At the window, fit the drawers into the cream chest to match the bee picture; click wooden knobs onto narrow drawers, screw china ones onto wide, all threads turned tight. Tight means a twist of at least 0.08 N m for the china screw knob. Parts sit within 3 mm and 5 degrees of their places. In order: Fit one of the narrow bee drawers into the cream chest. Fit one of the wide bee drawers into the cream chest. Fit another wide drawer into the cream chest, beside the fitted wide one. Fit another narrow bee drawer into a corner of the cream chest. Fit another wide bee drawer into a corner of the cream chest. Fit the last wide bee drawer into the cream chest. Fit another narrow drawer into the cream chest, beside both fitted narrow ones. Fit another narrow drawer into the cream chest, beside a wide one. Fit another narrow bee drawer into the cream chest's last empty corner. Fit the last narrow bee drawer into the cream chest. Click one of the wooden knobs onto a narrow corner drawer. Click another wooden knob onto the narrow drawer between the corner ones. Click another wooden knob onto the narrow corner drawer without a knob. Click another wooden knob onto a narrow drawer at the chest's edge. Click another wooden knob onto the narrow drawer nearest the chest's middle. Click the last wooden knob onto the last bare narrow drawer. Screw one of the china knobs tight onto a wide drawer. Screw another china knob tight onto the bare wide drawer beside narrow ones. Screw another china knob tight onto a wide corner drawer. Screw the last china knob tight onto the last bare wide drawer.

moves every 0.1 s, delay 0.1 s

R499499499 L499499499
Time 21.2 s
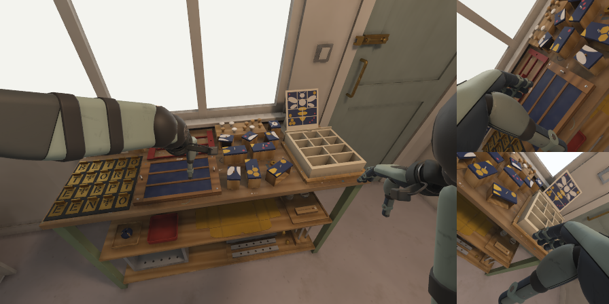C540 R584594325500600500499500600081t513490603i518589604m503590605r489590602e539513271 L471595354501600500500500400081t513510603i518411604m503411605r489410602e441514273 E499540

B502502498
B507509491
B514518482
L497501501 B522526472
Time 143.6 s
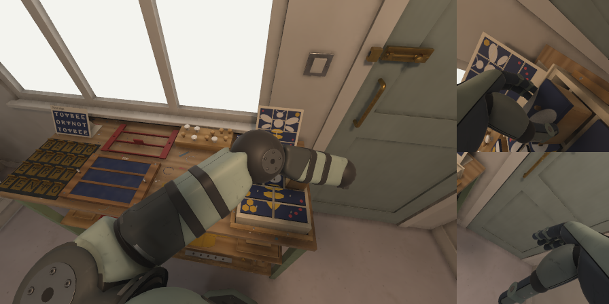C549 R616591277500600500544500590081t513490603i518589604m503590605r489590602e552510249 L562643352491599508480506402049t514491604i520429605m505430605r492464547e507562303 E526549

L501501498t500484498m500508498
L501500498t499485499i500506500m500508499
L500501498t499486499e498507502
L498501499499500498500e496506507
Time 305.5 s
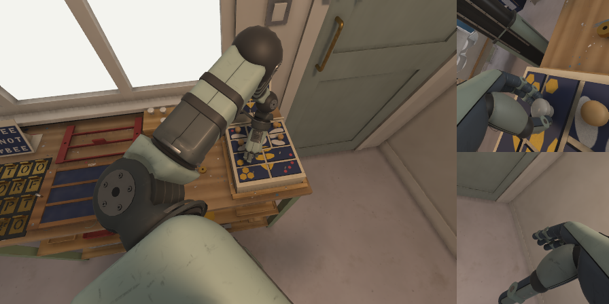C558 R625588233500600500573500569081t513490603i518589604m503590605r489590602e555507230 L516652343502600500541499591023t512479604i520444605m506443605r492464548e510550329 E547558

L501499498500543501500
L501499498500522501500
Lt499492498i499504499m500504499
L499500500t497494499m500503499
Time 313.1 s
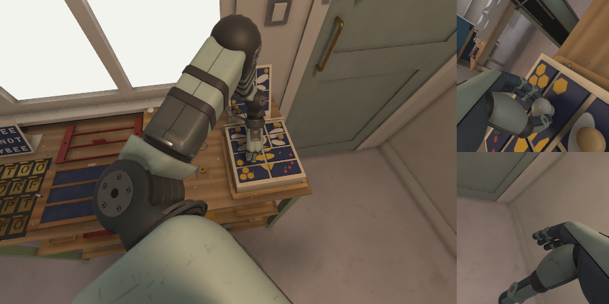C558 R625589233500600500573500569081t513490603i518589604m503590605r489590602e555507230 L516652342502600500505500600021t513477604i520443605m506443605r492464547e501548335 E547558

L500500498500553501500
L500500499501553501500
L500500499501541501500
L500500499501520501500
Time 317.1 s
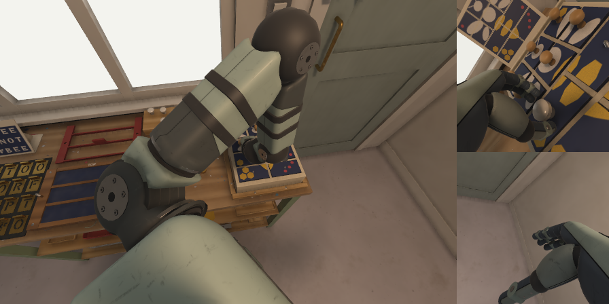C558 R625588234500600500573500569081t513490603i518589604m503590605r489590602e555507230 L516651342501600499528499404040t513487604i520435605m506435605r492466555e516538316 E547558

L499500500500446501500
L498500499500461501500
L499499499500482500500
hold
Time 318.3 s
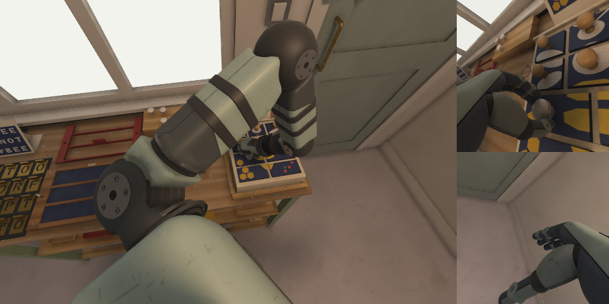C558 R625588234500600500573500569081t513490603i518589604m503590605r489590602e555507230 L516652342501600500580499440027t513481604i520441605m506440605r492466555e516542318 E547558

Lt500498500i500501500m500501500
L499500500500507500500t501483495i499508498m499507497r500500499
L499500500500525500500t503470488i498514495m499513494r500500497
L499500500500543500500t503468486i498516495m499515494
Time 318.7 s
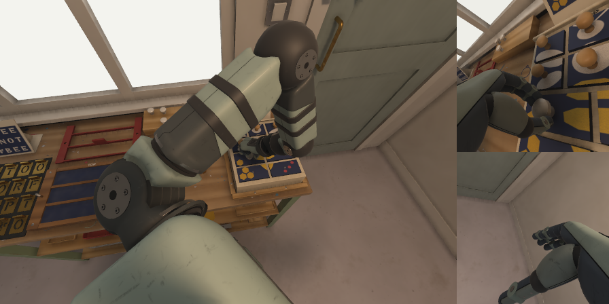C558 R625588234500600500573500569081t513490603i518589604m503590605r489590602e555507230 L516652342501600500578499437024t513479604i520443605m505442605r492466555e516542318 E547558

L499500499500551500500i498516495
L498500499500552500500t503471488r500500498
L498500500500552500500t502474489i499515495m500513495r500500498
L498501500500552499500t502477491i499513496m500511496r500500498
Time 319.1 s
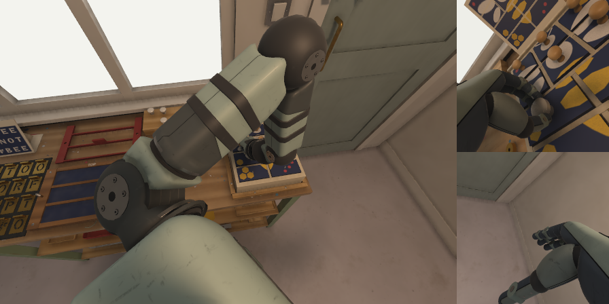C558 R625588234500600500573500569081t513490603i518589604m503590605r489590602e555507230 L516652343501600499522499403021t514476604i519443605m504444604r492466552e516539315 E547558

L498501500500549499500t501480493i499512497m500510497r500500498
L499501500499543498500t500482494i499510498m501508497r500500498
L499501500499537498500t500483495r500499498
L499502500499537498500t500485496i499509498m501507498
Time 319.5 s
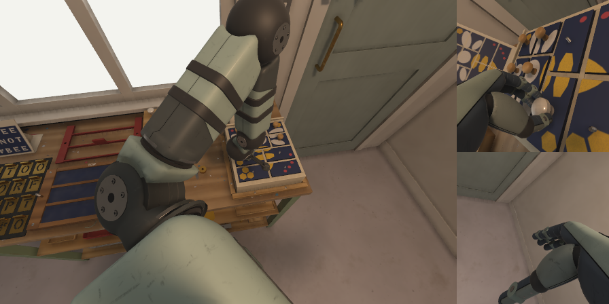C558 R625589234500600500573500569081t513490603i518589604m503590605r489590602e555507230 L516652342501600499455499411021t515477604i520443605m504444605r492466549e502536328 E547558

L498502500500544500500t500486496i498508498r500499499
L498501500501551501500t500486496m500506498r500499499
L499501500501554500500t499487496
L499501499501554499500t499485496m500507498r500499499
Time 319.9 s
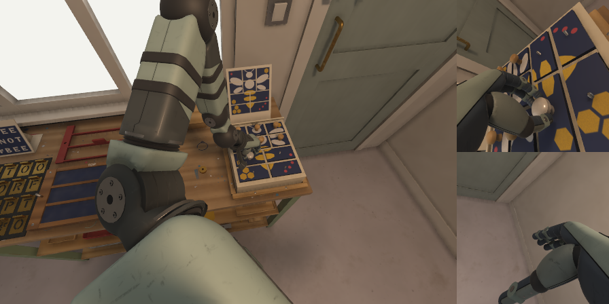C558 R625588234500600500573500569081t513490603i518589604m503590605r489590602e555507230 L517652342500600499412500452022t515477604i520443605m505443605r492465548e478537340 E547558

L499501499500554499500t500483495i499510498m500508498
L499501499500554500500t500482494i499510497m500508497
L499501499500553501500
L499501499499553501500t500483495
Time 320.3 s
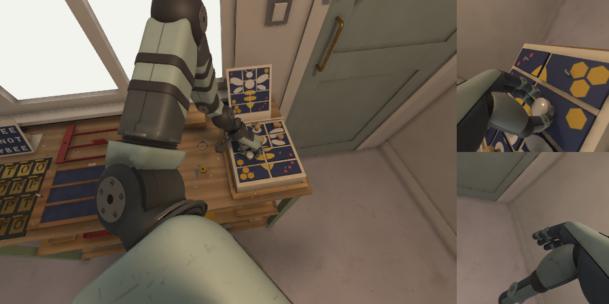C558 R625588234500600500573500569081t513490603i518589604m503590605r489590602e555507230 L517652342502600501406501535021t514477604i520443605m505444605r492464547e479540342 E547558

L499500499499553501500
L499500499500554500500
L499501499500553500500
L499500498500553501500
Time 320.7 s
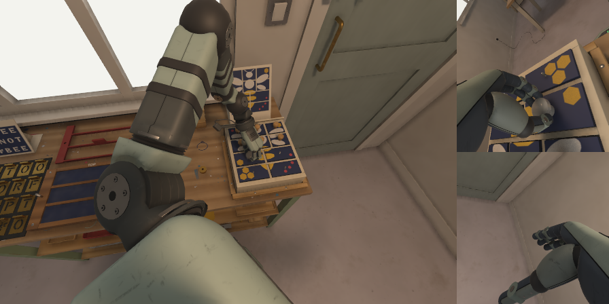C558 R625588234500600500573500569081t513490603i518589604m503590605r489590602e555507230 L516652342502600500447501585021t514478604i520443605m505444605r492464547e488544340 E547558

L499500498500553501500
L499500498500553501500
L499500499500553500500
L500500499500553500500
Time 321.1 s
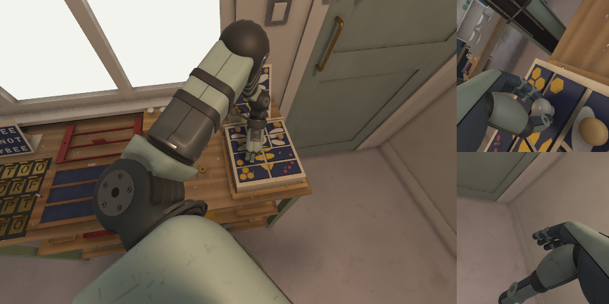C558 R625588233500600500573500569081t513490603i518589604m503590605r489590602e555507230 L516652342502600500519500598021t514478604i520444605m505444604r492464547e504549333 E547558

L500500499501553500500
L500500498501546501500
L500499499500528501500
L499500499500510500500
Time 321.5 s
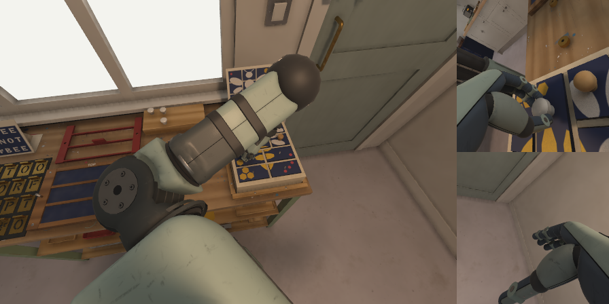C558 R625588233500600500573500568081t513490603i518589604m503590605r489590602e554507230 L516652342501600499583499556021t515478604i520443605m505444604r492464547e524555312 E547558

L499500500
hold
Lt500488497i499506499m500505499
Lt500497500i500501500m500501500
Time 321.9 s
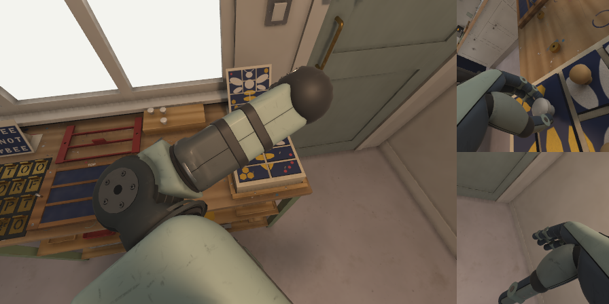C558 R625588233500600500573500569081t513490603i518589604m503590605r489590602e555507230 L516652342502600499585499553021t515478604i520443605m505444604r492464547e525555311 E547558

Lt500501500i500499500m500499500
hold
L499500500500493500500t500501500i500499500m500499500
L498500500500472500500m500499500
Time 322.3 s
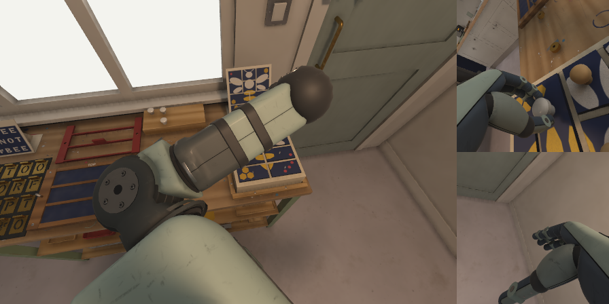C558 R625588234500600500573500569081t513490603i518589604m503590605r489590602e555507230 L516652342502600499584499554025t515480605i520442605m505443605r492464547e525555312 E547558

L498500500500453500500t500503500i500496500m500496500
L497500501499445500500t499508500i500493500m500493500r500501503
L497500500499443500500t498507500i500494500r500501504
L498499499499443500500t498504500r500501504
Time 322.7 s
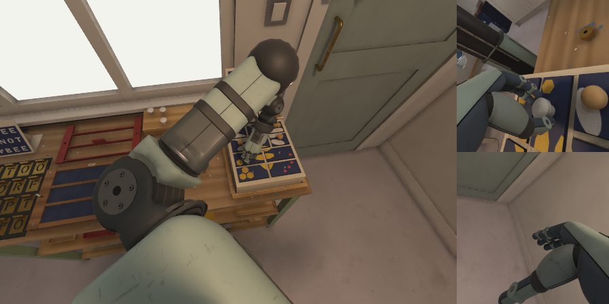C558 R625589233500600500573500569081t513490603i518589604m503590605r489590602e554507230 L516652342502600500544500590032t515483605i520438605m505439605r492464547e511551328 E547558

L499498498499443500500m500498500r500501505
L499499498499444500500r500501504e453487520
L499499499499443501500i499500500r500501504
L499499499500444501500
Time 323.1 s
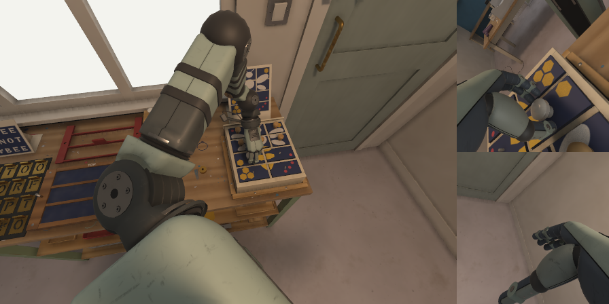C558 R625588233500600500573500569081t513490603i518589604m503590605r489590602e555507230 L516652342502600499464502593040t513487605i521435605m505435605r492466553e492546339 E547558

L499499499500443500500
L499499499500444500500
L499499499500444500500
L499499500500444501500
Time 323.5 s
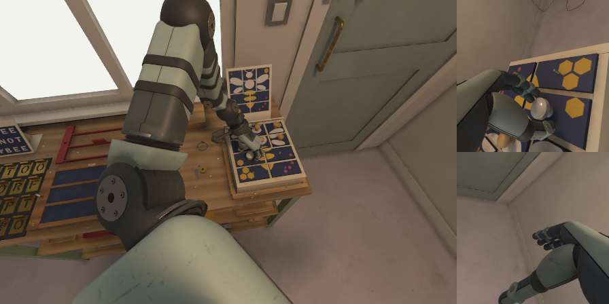C558 R625588233500600500573500569081t513490603i518589604m503590605r489590602e555507230 L516652342502600499404502528040t513487605i520434605m505434605r492466556e475540342 E547558

L500499500500445501500
L500498500501450500500
L500499499501455500500e519495494
L500499499500460500500
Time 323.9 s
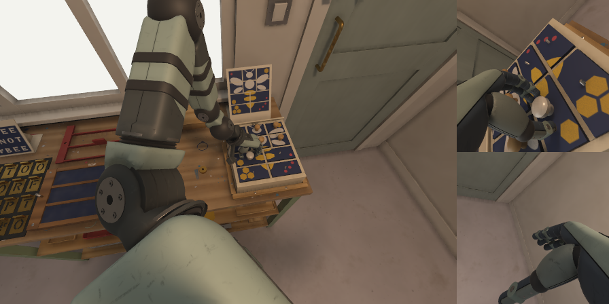C558 R625588234500600500573500569081t513490603i518589604m503590605r489590602e555507230 L516652342501600498407501462040t513487605i520434605m505434605r492466556e475538341 E547558

L501498499500466500500
L501498499500470500500
L501498499500472500500
L500499499500471500500
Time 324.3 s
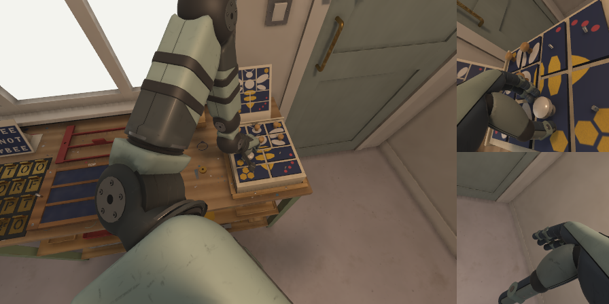C558 R625588234500600500573500569081t513490603i518589604m503590605r489590602e555507230 L516652342502600498441499419040t513487605i520434605m505434605r492466556e495535332 E547558

L500499500500469501500
L500499500501467500500
L500499500501465500500
L500499500500457500500
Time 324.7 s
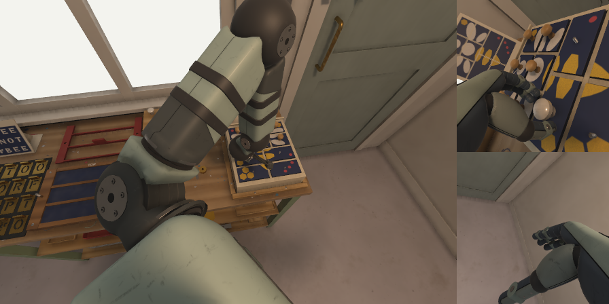C558 R625588234500600500573500569081t513490603i518589604m503590605r489590602e555507230 L516652342502600498475499403040t513487605i520434605m505434605r492466556e509536321 E547558

L499499500499448501500
L498500500500443501500
L499500500500446501500
L499499500500465500500
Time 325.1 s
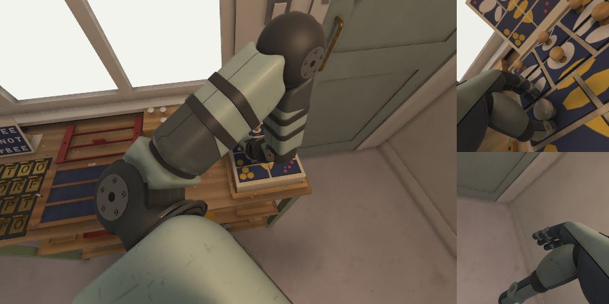C558 R625588234500600500573500569081t513490603i518589604m503590605r489590602e555507230 L516652343501600499551499414040t513487605i520434605m505434605r492466556e516539315 E547558

hold
L498500499500498500500
hold
Lt500498500i500502500m500501500
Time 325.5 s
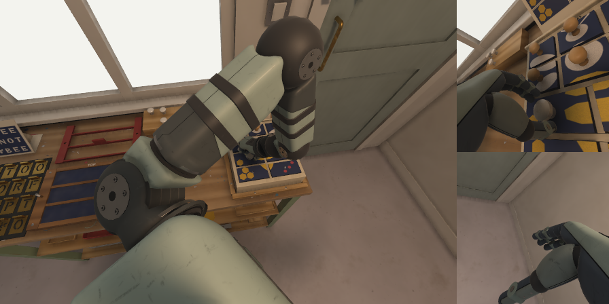C558 R625588233500600500573500569081t513490603i518589604m503590605r489590602e555507230 L516651342502600499568498427040t513487605i520434605m505434605r492466556e516540316 E547558

L500500500t500494500i500505500m500505500
L500501500t500491500i500508500m500508500
Lt500495500i500505500m500510500
L499500499t500495500i500505500m500505500
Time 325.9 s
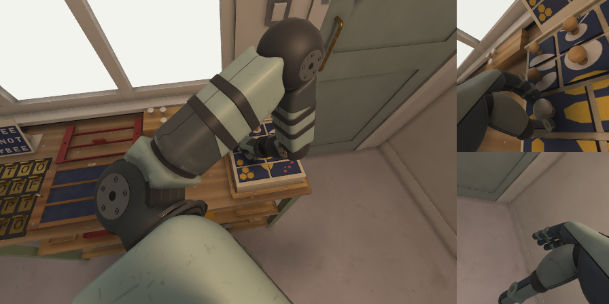C558 R625588234500600500573500569081t513490603i518589604m503590605r489590602e555507230 L516652342501600499568499427031t513482605i520439605m505439605r492466556e516540316 E547558

Lt500498500i500505500
L499500499500504500500t501486496i500506498m500505497r500500499
L499501500500522500500t502473490i499512496m499512495r500500497
L499501500500541500500t502473490i498512496
